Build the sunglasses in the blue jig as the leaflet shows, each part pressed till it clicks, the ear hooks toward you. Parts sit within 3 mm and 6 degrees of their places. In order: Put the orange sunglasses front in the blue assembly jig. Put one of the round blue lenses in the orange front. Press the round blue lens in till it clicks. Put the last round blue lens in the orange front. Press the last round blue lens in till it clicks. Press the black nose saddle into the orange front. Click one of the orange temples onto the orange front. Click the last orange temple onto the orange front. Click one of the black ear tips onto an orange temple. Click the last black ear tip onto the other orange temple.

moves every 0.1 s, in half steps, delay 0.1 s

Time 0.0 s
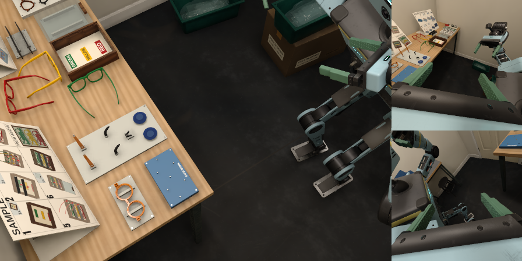C564 R560702454524551418409541499110e566734543 L575675383435542563571506570110e614711301

hold
B503501500
B512502500
B523504500
B535506500
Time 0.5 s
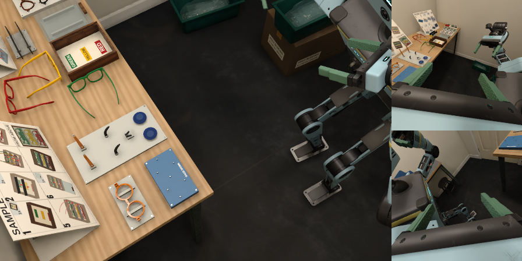C564 R557702451524551417409541499110e562734540 L572674381435542563571506570110e610711298

B544508499
B552510499
B558511500
B562512500
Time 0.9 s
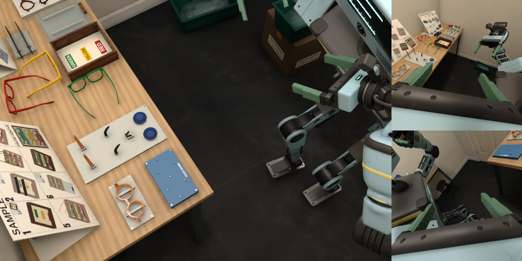C564 R538702438524551417409541499110e544734527 L553674367435542563571506570110e591711284

B563512499
B562512499
B560511500
B554510500
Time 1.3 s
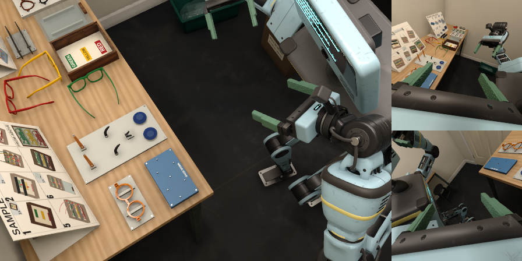C564 R515702421524551417409541499110e522734511 L530675350435542563571506570110e568711268

B547509500
B539507499
B530506499
B518504500
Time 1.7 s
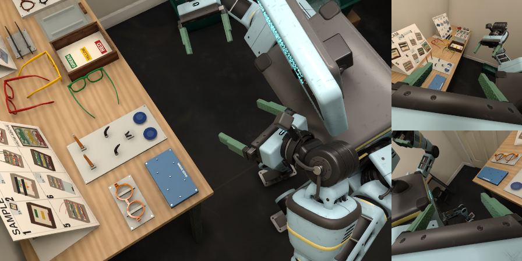C564 R500703410524551417409541499110e507734500 L515675340435542563572506569110e553711257

B507501500
hold
hold
hold
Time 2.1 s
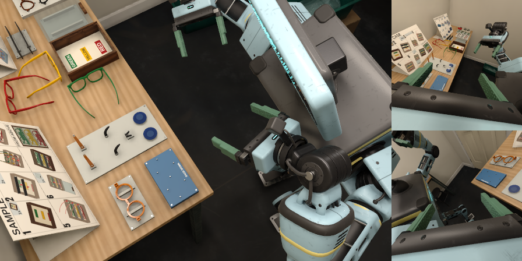C564 R499702410524551417409541499110e506734500 L514674339435542563572506569110e552712256

hold
hold
hold
hold
Re494506494
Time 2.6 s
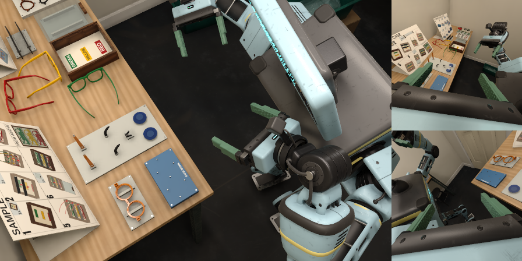C564 R499702410524551417409541499110e506734499 L514675339435542563572506569110e552711256

Re484516484
Re481520479
R497502497500502500460e484514482 L501500497
R491508486503504501460e492498494 L509502489500496500500
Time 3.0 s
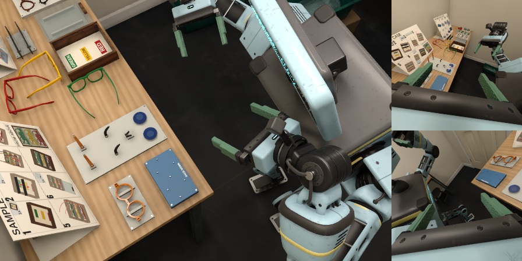C564 R499702410524551417409541499109e502738496 L514675339435542563572506570110e552712256

R485514473507508502460e500474506 L518504477500494500500
R475520456511512503460e500454513 L527506466500492500500
R468526445513514502460e488452502 L530510457500488500500
R464528442511516503500e474464483 L531512454500488500500
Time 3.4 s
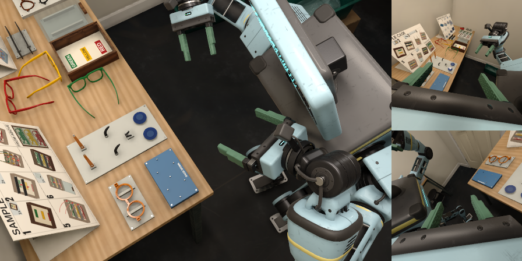C564 R493707401517558420409540510044e501730497 L519676332431542559567506574110e558713251

R464528442512518505500e457488466 L530510457500488500500
R464528442512518505500 L531508458500488500500
R461530437514518504500 L535508453500488500500
R452536423516522503500 L540512443500486500500
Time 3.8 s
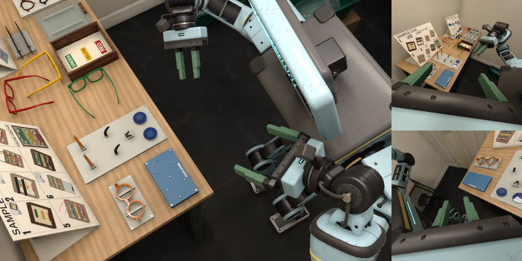C564 R487713390506565424410536523033e490729486 L525678323426542553561506579110e568715245

R447542414518526505500 L545514437500484500500
R446542412521526506500 L548514434499482498500
R446542412521526506500 L545512439499484498500
R448542412520526504500 L538510450500486500500
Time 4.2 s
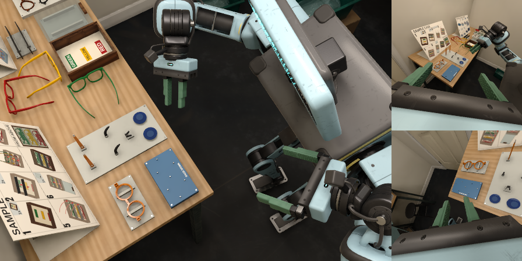C564 R475722371492576435415528544033e477729464 L535680309420542543550506586110e584719239

R446544412520526504500 L527508462500488500500
R446544412521526506500 L517506474
R447544414519524506500 L510504486499496498500
R447546414518524505500 L504500494500498500500
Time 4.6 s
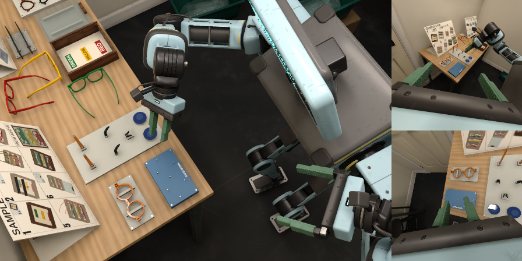C564 R464732352478584451424517563033e471727441 L541682302418542538544506590110e591722237

R449550420518524505500
R453552427516520503500
R458556434511514503500
R461560443507510502500
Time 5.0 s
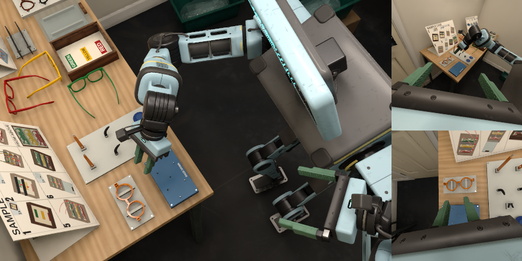C564 R453743335469589467435506576033e471726422 L541682301417542537543506590110e591722237

R464566453505510503500
R470568466505508503500
R479558480504506501500
R486540490
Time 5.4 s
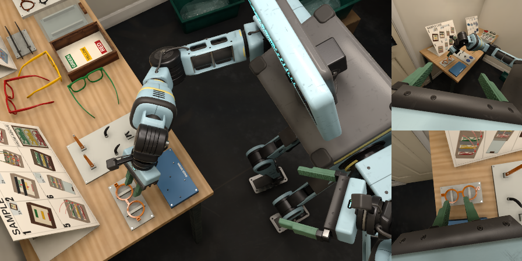C564 R445757326466590474440500580033e473730414 L541682301417542537543506590110e591722237

R494524496500502500500
hold
hold
R500500500
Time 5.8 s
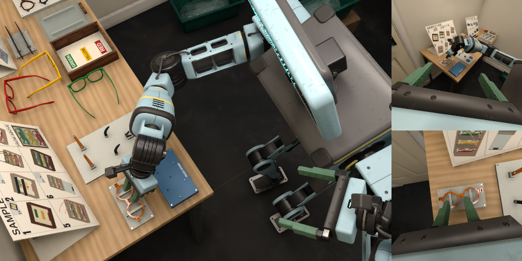C564 R444762326465590474441500581033e473731414 L541682302417542537544506590110e591722237

hold
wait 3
R496512499
R489528497
R484542497503500501500
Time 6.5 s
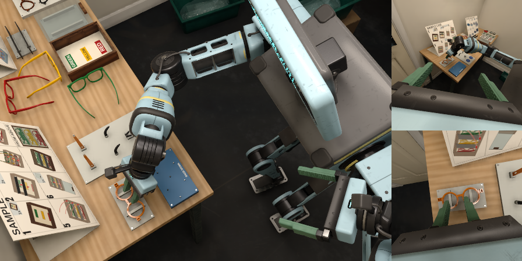C564 R443764325465590474441500581033e473733414 L541682302417542537544506590110e591722237

R482548497
R487542498
R491532499
R496524499
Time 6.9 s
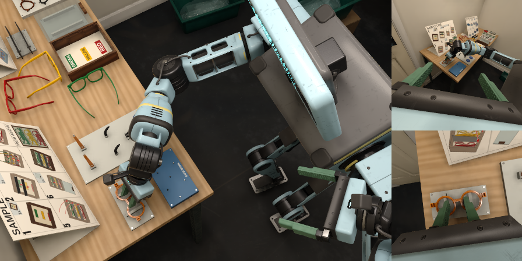C564 R440774325465590475441499581033e474737413 L541682302417542537544506590110e591722237

R500518500
R500510500
hold
hold
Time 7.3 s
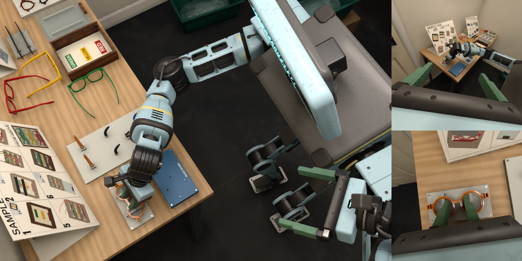C564 R440776325465590475441499581033e475738413 L541682302417542537544506590110e591722237

R500500500500500500483
hold
hold
hold
hold
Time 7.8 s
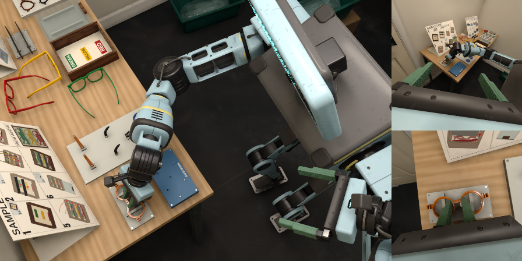C564 R440776325465590475441499581023e475738413 L541682302417542537544506590110e591722237

R500500500500500500492
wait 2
R500488500
R505474503
R521468512
R540470527501502502500
R562480541500504500500
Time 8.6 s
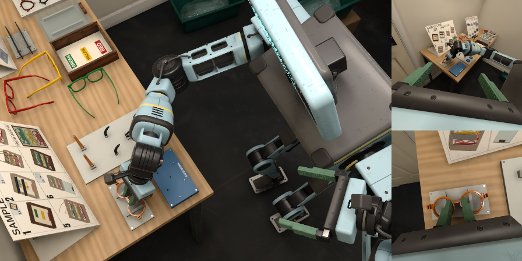C564 R443771327464590475441499581023e474736416 L541682301417542537544506590110e591722237

R578492552502506499500
R583500555502508499500
R581504554501508497500
R569508545501506497500
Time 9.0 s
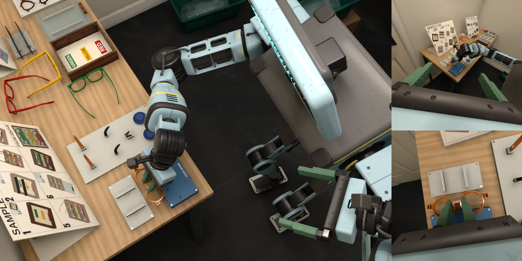C564 R462769339463590477445499584023e473739425 L541682302417542537544506590110e591722237

R553514535
R535518522
R518518509
R506512504
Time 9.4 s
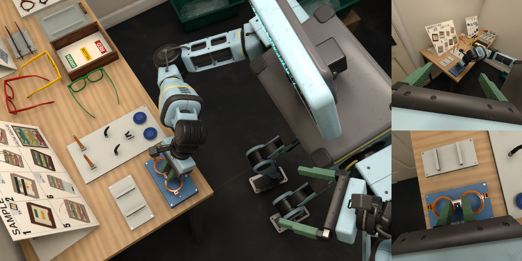C564 R470772344463590478446498584023e474742429 L541682302417542537544506590110e591722237

hold
R500500500
hold
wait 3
R501506497497500503500
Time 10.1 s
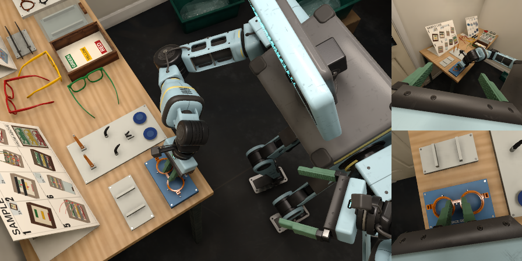C564 R470773344463590478446498584023e474743429 L541682302417542537544506590110e591722237

R503512497496500506500
R502514499
R500512500
R500508500500502500500
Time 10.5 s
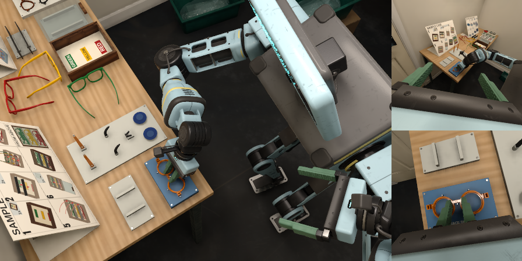C564 R471775344461589477446499584023e474744430 L541682302417542537544506590110e591722237

hold
hold
R500500500500500500510
R500500500500500500509
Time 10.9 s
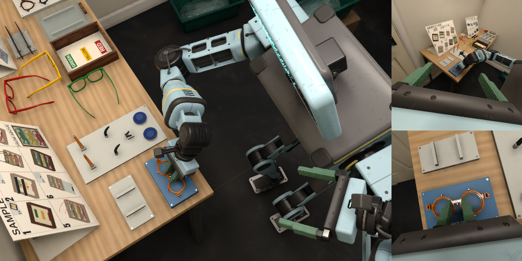C564 R471776344461589477447499585030e474745430 L541682302417542537544506590110e591722237

hold
hold
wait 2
R500492500
R498484501500498500500
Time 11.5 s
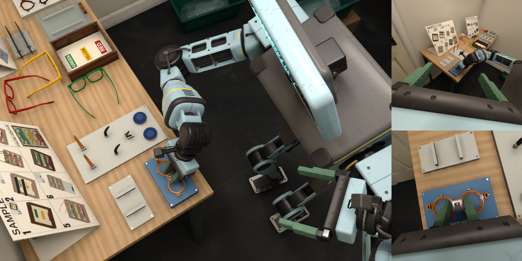C564 R471775344461589477447499585032e474744429 L541682302417542537544506590110e591722237

R496474508500490500500
R493470517502484499500
R483474537502476499500
R474480555502468499526e497476583
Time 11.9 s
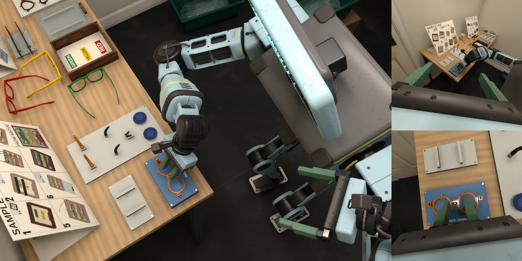C564 R469769348464589473437498578032e473741436 L541682301417542537544506590110e591722237

R469490567504466499500 Le492500502
R468496569503466497500
R468500569503464497500
R470500569502464499500
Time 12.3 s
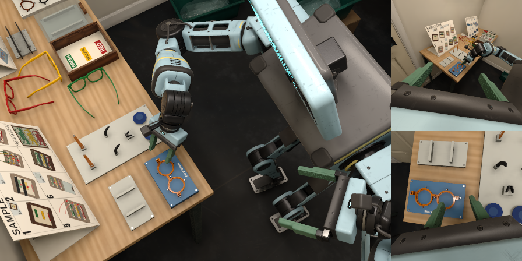C564 R462768363474591467419498559058e476737456 L541682302417542537544506590110e590722237

R470498569502464499500 L500500500
R471500566503466497500
R473506559503470497500
R477510547502476499500
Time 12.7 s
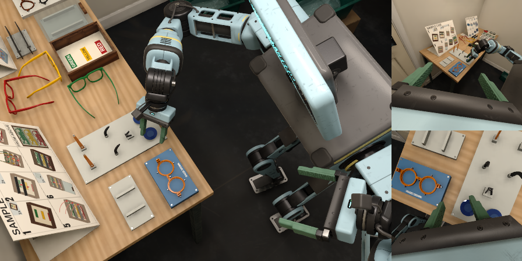C564 R455768378484591462407499536058e481734472 L541682302417542537544506590110e590722237

R486514530502482499500
R492514515502488499500
R497510505
hold
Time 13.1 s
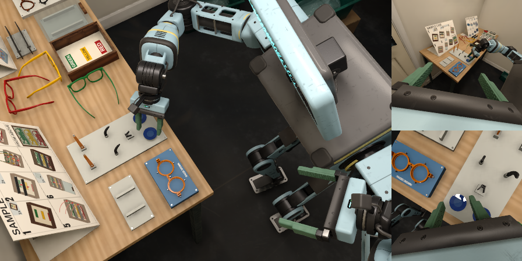C564 R453771382488592462404499527058e483734475 L541682302417542537544506590110e590722237

R500500500
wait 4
R499510496497500499500
R498520492
R498524494
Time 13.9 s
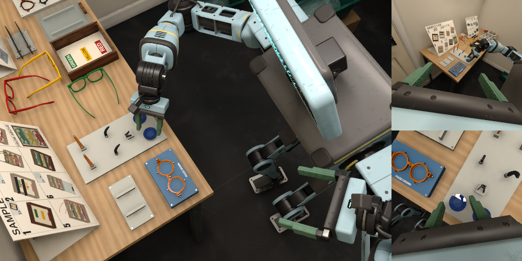C564 R453772382488591461404500527058e483735475 L541682302417542537544506590110e590722237

R499520498
R500512500
hold
hold
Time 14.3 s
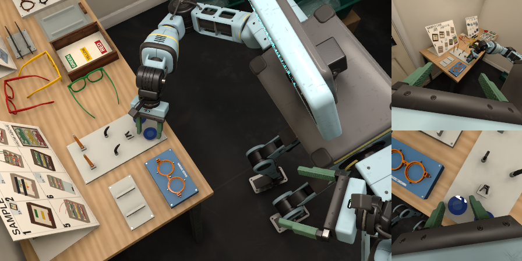C564 R453776381488591461404500527058e484736475 L541682302417542537544506590110e590722237

R500500500500500500484
hold
hold
hold
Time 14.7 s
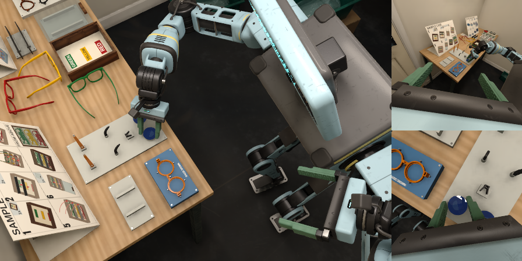C564 R453776381488591461404499527045e484736475 L541682302417542537544506590110e590722237

hold
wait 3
R500488500
R503474495
R513466475
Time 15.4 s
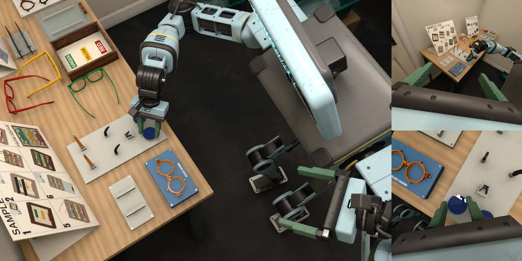C564 R453773381489591461404500527045e483735474 L541682302417542537544506590110e590722237

R526468450e476494459
R539480426e469498437
R545492412e468506420
R549498404500502500500
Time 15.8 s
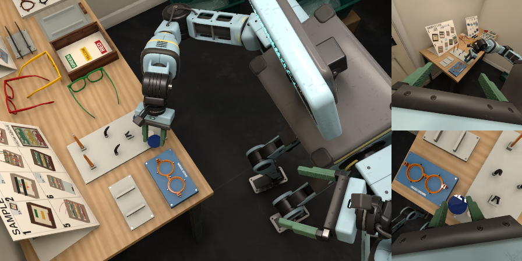C564 R461768366488591461404499527045e477736461 L541682302417542537544506590110e590722237

R549500404
R548500409
R546502414
R541506426
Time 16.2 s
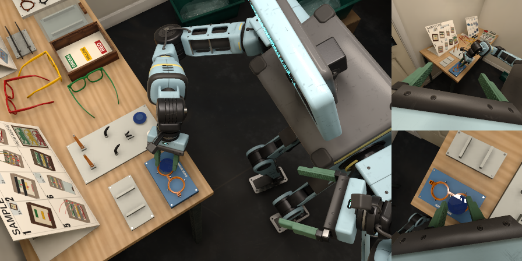C564 R471769345488592462404499528045e473738441 L541682302417542537543506590110e590722237

R531510441
R518514465
R510518484
R504512494
